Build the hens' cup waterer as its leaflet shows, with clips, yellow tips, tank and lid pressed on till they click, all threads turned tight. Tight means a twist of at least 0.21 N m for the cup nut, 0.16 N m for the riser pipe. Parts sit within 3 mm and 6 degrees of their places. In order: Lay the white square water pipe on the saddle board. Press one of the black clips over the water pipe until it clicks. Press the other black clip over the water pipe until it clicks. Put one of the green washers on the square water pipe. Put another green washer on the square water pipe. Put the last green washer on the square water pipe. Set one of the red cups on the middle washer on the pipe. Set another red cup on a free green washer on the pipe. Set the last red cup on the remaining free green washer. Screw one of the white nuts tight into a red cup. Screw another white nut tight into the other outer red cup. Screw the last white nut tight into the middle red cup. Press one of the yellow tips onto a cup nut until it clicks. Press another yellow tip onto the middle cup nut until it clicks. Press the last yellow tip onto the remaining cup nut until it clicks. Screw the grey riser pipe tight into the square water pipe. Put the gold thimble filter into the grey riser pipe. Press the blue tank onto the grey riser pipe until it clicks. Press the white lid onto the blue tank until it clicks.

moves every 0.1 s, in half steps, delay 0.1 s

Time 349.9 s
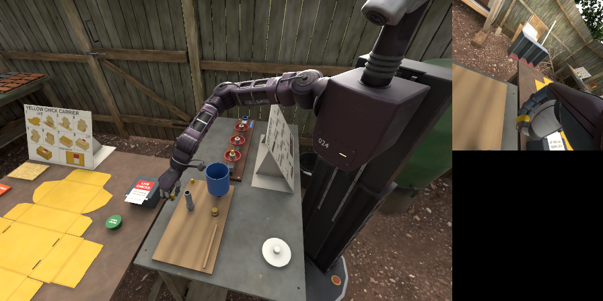C540 R452649368493600499435495424010t513527604i520547605m506551605r491536548l482535543e500590440

R548468618499496512500
R555470616499498512500
R559470611497500510500
R561470610498500506500
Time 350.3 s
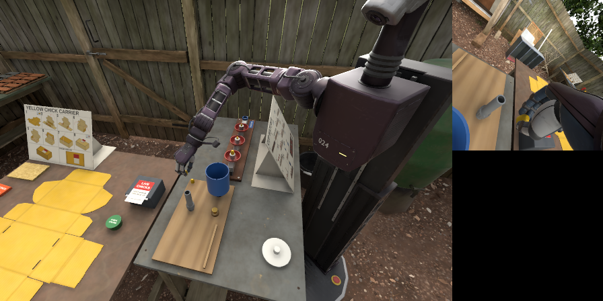C540 R461643392484599497438488423010t513527604i520547605m506551605r492536547l482535543e513577461

R565472608498500503500
R567474607500500500500
R571474605502498497500
R572474606502494494500
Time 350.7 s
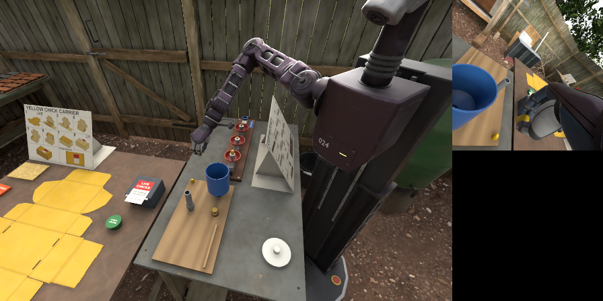C540 R474637414482598496438485423009t513527604i520547605m506551605r492536547l482535543e529559472

R572474603505488491500
R570474602506482489500
R571474598507476488500
R572474601505470486500
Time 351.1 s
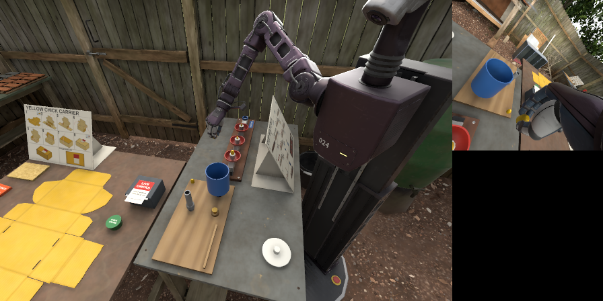C540 R489632436487599497445491417009t513527604i520547605m506551605r492536547l482535543e539537470

R574476600505466486500
R574492600505462486500
R572518596506460489500
R562552583505458491500
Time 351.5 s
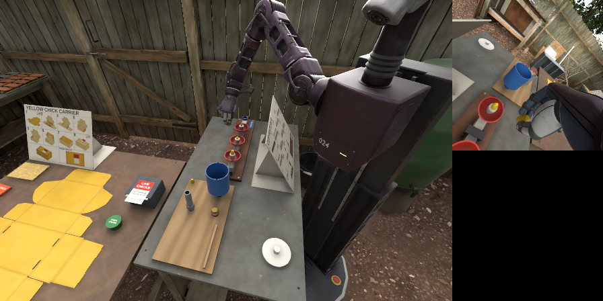C540 R503629456495600499466498406009t513527604i520547605m506551605r492536547l482535543e539527464

R546586561502458494500
R530600536502464494500
R517594518502470497500
R508572506503480500500
